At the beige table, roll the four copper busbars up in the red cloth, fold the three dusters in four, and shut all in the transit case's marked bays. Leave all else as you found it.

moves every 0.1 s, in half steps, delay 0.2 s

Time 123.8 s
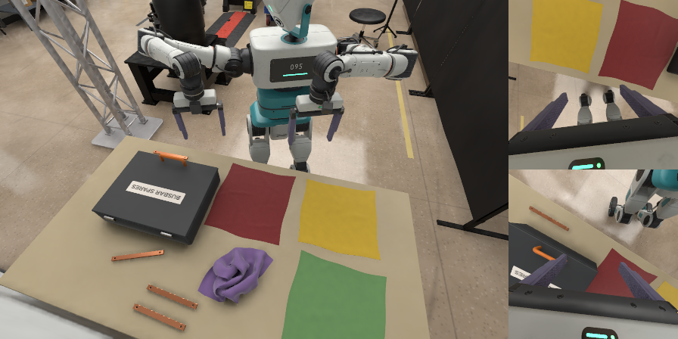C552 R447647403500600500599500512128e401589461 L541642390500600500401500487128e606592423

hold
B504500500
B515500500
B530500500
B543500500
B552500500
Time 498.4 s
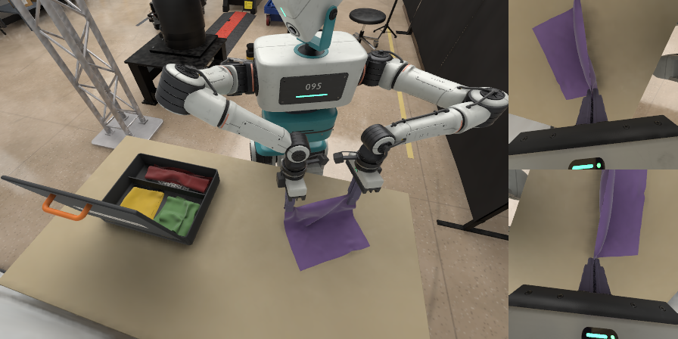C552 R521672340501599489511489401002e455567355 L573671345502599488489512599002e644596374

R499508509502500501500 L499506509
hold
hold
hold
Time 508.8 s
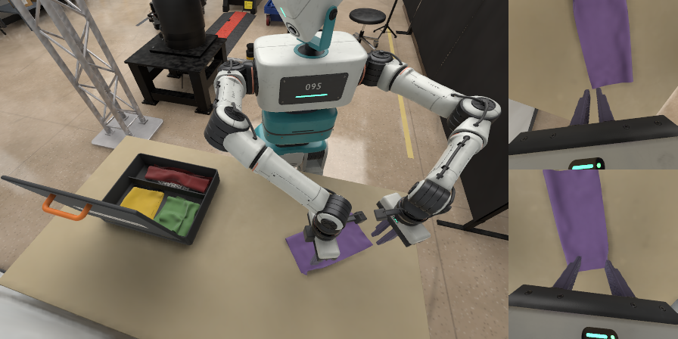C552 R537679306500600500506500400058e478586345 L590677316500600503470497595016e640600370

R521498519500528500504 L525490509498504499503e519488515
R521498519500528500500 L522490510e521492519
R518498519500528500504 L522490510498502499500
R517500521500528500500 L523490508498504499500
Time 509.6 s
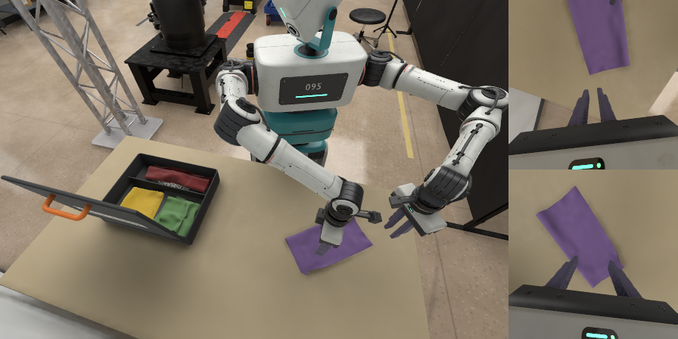C552 R546679315500600500463500407074e484583346 L601673320501600500474500597020e648597377

R507502522500528500503 L521494509500504500504
R506504520500528500500 L519494508
R506506520500526500504 L520496506500504500500
R506506523500526500500 L522496507
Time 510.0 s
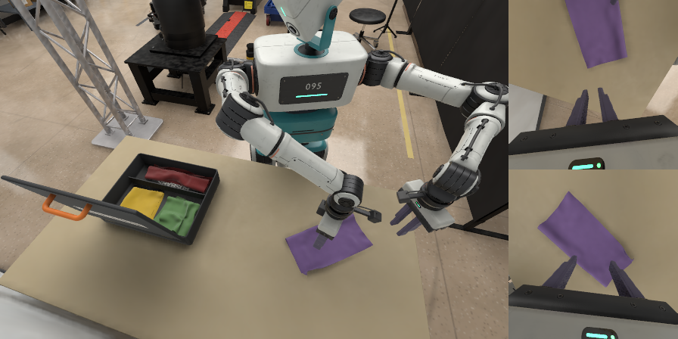C552 R548679320500600500444500417080e486580347 L605671322500600499478501597024e651597380

R507506522501528498503 L522496507502504501500
R506508520501528498500 L522494507500504500500
R504510519500528500503 L522494507500504500503
R506510520500526500500 L523494508500506500500
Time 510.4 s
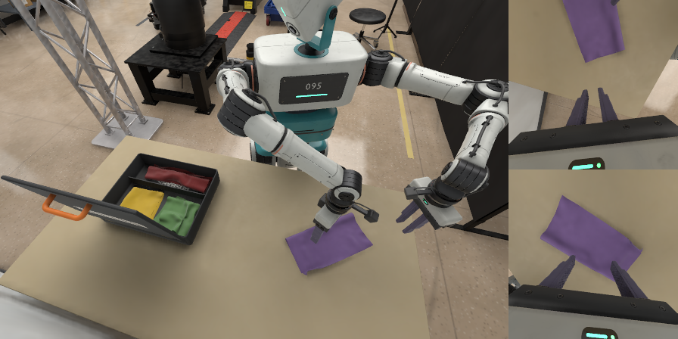C552 R549681324500600500427500431087e487578348 L610670323500600500480500598024e654597383

R507510519500526500503 L525496509500506500504
R505512518500526500500 L527494510501506498500
R503514514500526500500 L528492511501504498500
R502516511500522500500 L527494510500504500500
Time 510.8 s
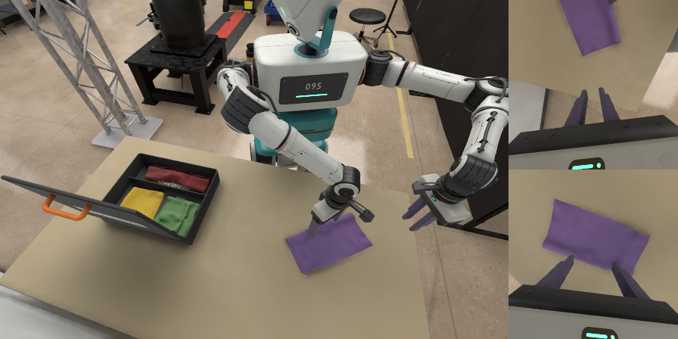C552 R551683328500600500416500446093e489577349 L615669325500600499484501599028e657597387

R502516511500518500503 L523496508500506500500
R501514506500512500500 L517496507
R501508503500506500500 L509496504500502500500
L503498502
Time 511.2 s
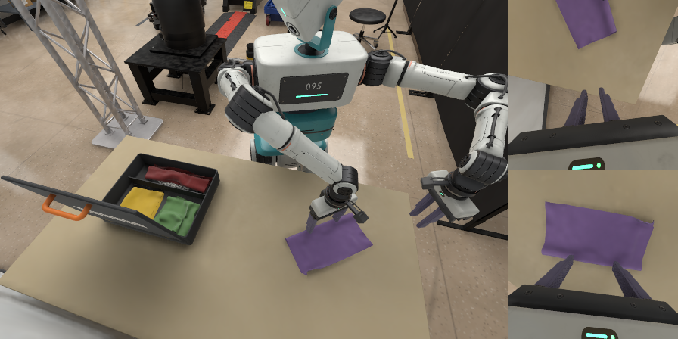C552 R551686331500600500407500462096e491577349 L621668327500600500488500599028e660597391

L502500501
R500500500500500500500
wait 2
R500504500
R500508500
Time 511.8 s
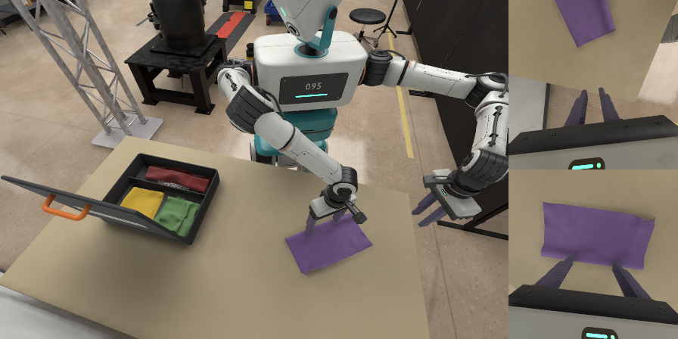C552 R551687331500600500407500464096e492577349 L622667327500600500489500599028e661597392

R500514500
R500518500
R500520500e499520494
R500518500e495524492 Le498494499
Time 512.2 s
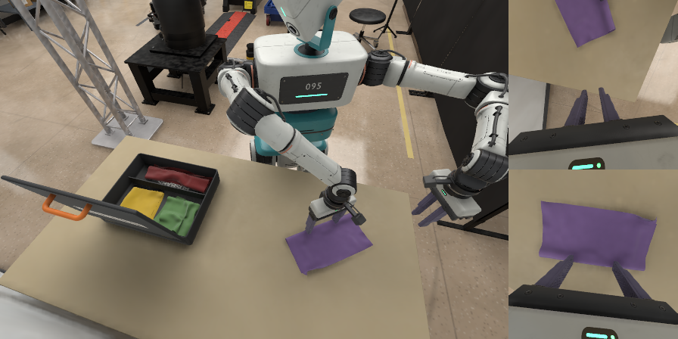C552 R551689331500600500407500464096e492578349 L622667327500600500489500599028e661597392

R500514500
R500510500
hold
hold
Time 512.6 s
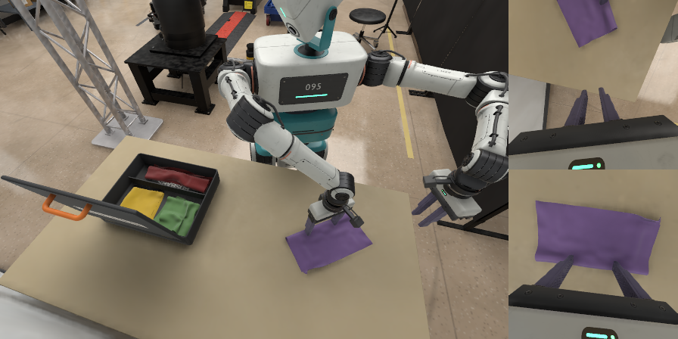C552 R551693331500600500407500464096e492582348 L622667327501600500489500599028e661596392

hold
hold
hold
R500502500
R500504500
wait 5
R500504500500500500492
hold
hold
hold
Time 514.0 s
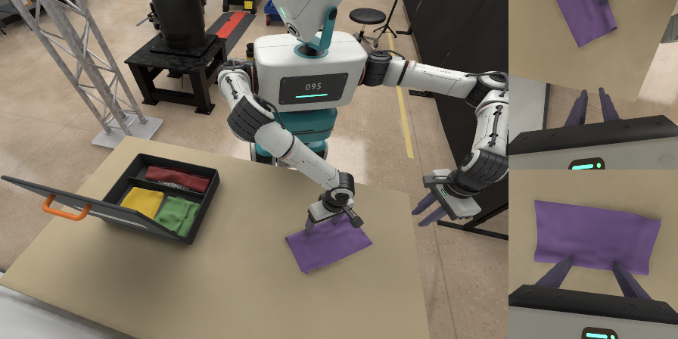C552 R551693331500600500407500464096e492582348 L622667327500600500489500599028e661596392

R499504502
hold
R500504500502500501492
hold
hold
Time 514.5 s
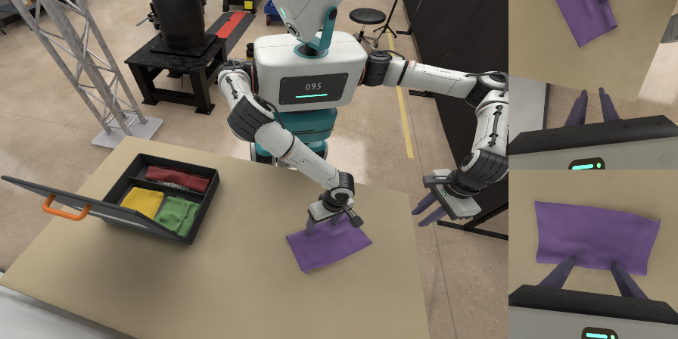C552 R551693331500600500407500464080e492582348 L622667327500600500489500599028e661596392

hold
R499504502500500500492
hold
R499506502
hold
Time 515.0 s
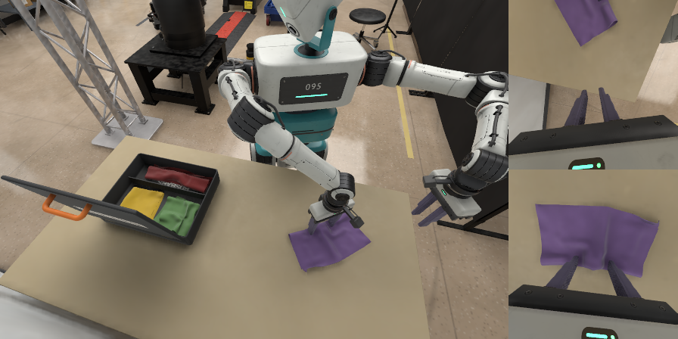C552 R551693331500600500407500464072e492582348 L622667327500600500489500599028e661596392

R499504502500500500492
hold
hold
hold
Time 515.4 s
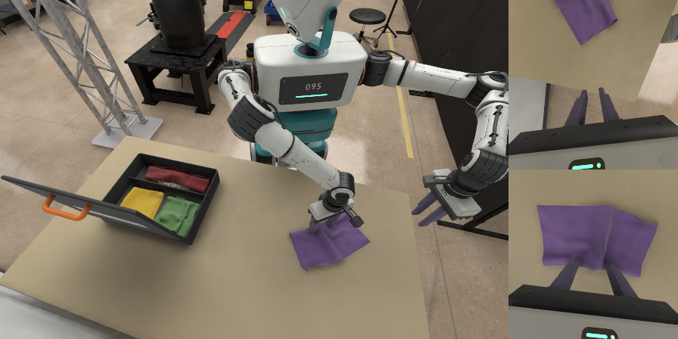C552 R551693331500600500407500464064e492582348 L622667327500600500489500599028e661596392

R500506500502500501491
hold
R499504502
hold
R500504500500500500493
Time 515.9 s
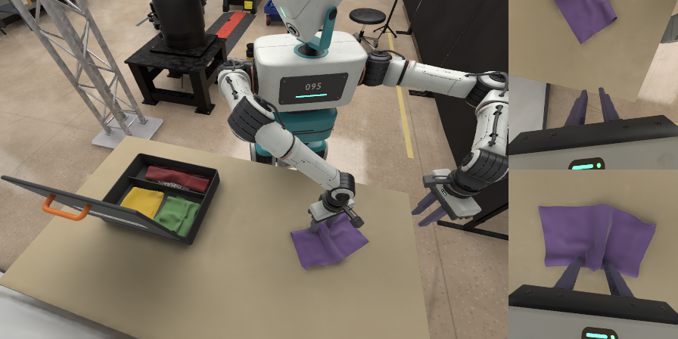C552 R551693331500600500407500464056e492583348 L622667327500600500489500599028e661596392

hold
hold
hold
R498506499500500500490
R498506499500500500490
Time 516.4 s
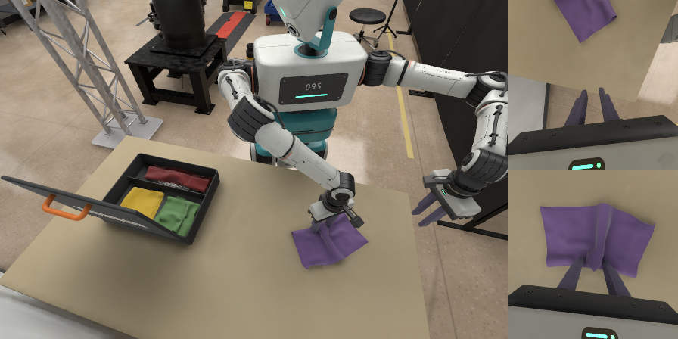C552 R551693331500600500407500464049e492582348 L622667327500600500489500599028e661596392

R497504501
hold
R500506500500500500494
hold
R499504502
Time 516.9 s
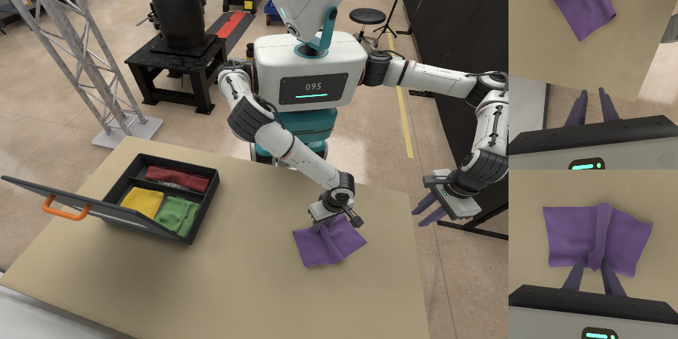C552 R551693331500600500407500464039e492582348 L622667327500600500489500599028e661596392

hold
R500504500502500501492
hold
R499506502
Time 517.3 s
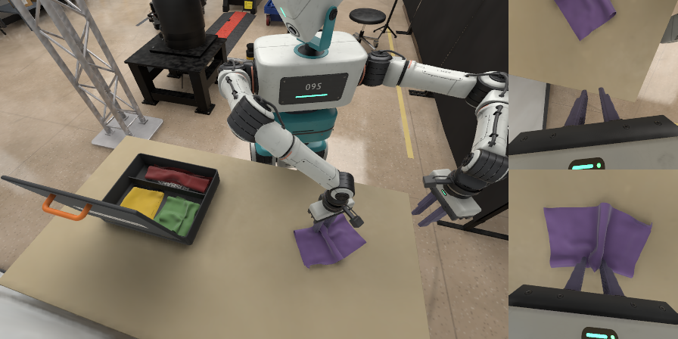C552 R551693331500600500407500464025e492582348 L622667327500600500489500599028e661596392

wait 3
R500500500500500500500
R500498500500500500504
R500496500
R498490499500500500514
R500490493500502500500
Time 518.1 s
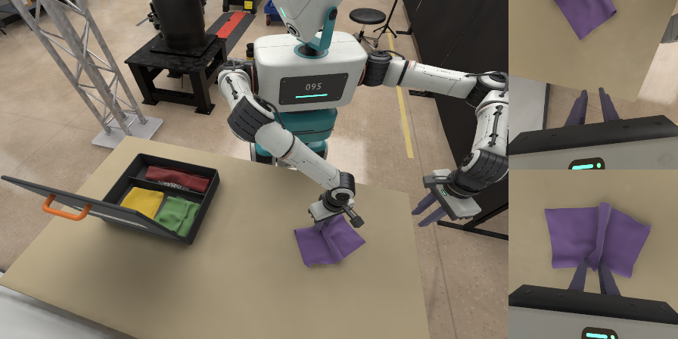C552 R551693332500600500407500464025e492582348 L622668327500600500489500599028e661596392

R502492487500502500513
R505494482500502500500
R506496476500502500500
R506498476500502500500
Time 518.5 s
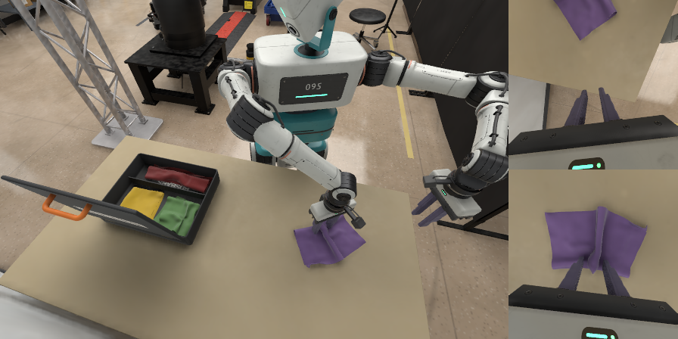C552 R552691329500600500406500465046e492582348 L622667327500600500489500599028e661596392

R507500478500502500500
R507500478500502500500
R507500478500504500500
R506502480
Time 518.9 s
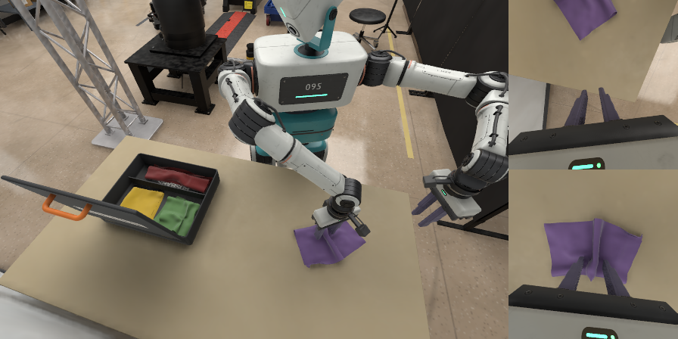C552 R553691324500600500406500466046e493584348 L622667327500600500489500599028e661596392

R506502480
R505502482500502500500
R504502486
R504502491
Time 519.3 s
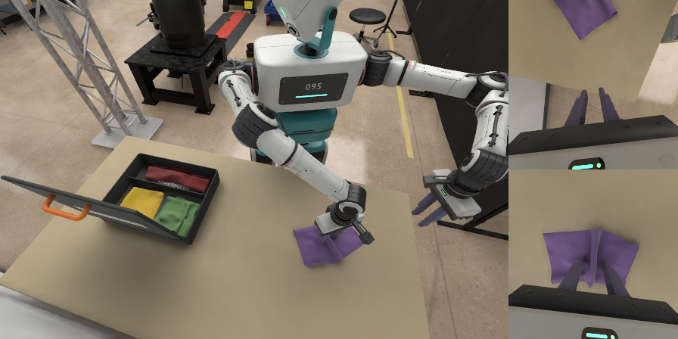C552 R554691320500600500405500468046e494587347 L622667327500600500489500599028e661596392

R503502495
R502500497
Re496502499
hold
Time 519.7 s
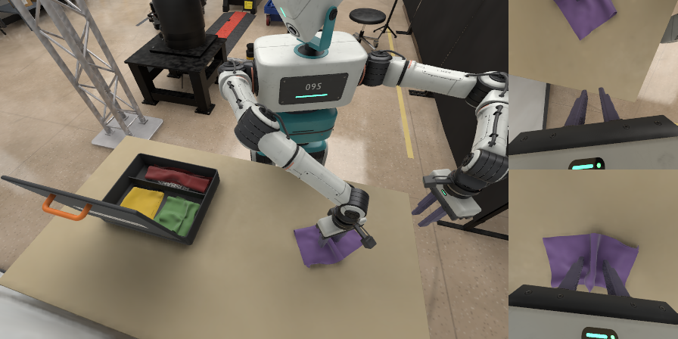C552 R555691318500600501405500469046e496589347 L622667327500600500489500599028e661596392

hold
R500504500
R500506500500500500497
R500506500500498500500
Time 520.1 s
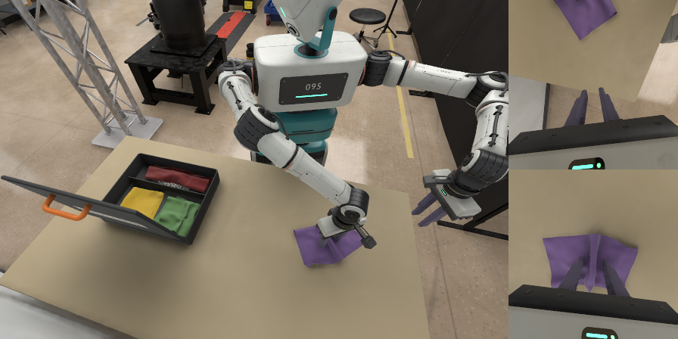C552 R555691318500600500405500469046e495589347 L622667327500600500489500599028e661596392

R500506500
R500504500500498500497
R500502500500500500497
hold
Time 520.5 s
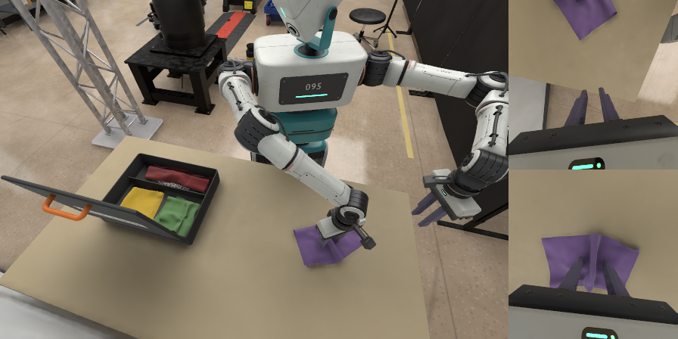C552 R555692318500600500405500468043e495590347 L622667327500600500489500599028e661596392

hold
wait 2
R500500500500500500495
hold
R500500500500500500492
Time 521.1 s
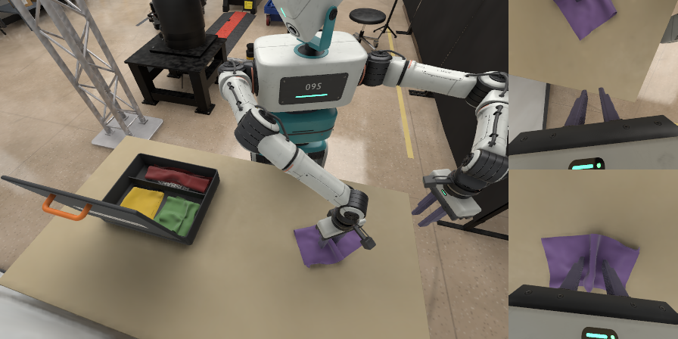C552 R555693318500600500405500468038e495590347 L622667327500600500489500599028e661596392

hold
hold
hold
R500500500500500500492
hold
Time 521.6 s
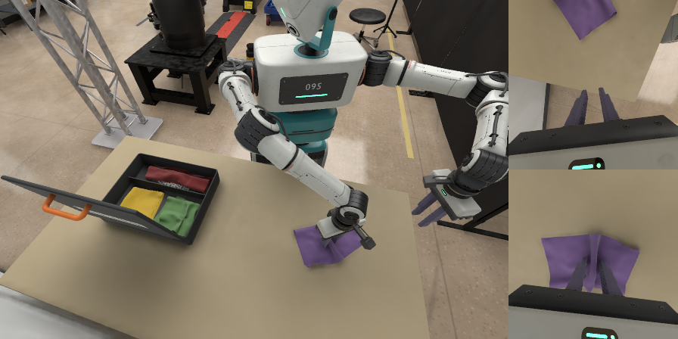C552 R555693318500600500405500468030e495590347 L622667327500600500489500599028e661596392

hold
hold
R497500501500500500490
hold
hold
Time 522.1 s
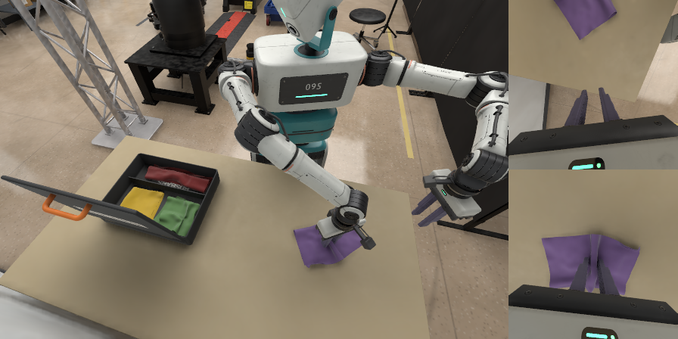C552 R555693318500600500405500468013e495590347 L622667327500600500489500599028e661596392

hold
R500500500500498500494
R500500500500498500494
hold
hold
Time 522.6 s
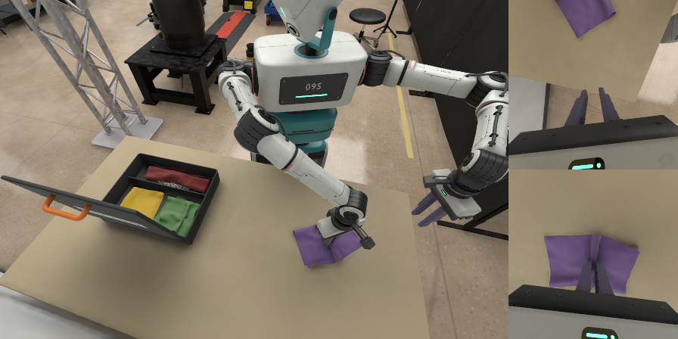C552 R555693318500600500406500467009e495590347 L622667327500600500489500599028e661596392

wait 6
R500498500
R500494500
R500488500500502500500
R500484500
R500480500
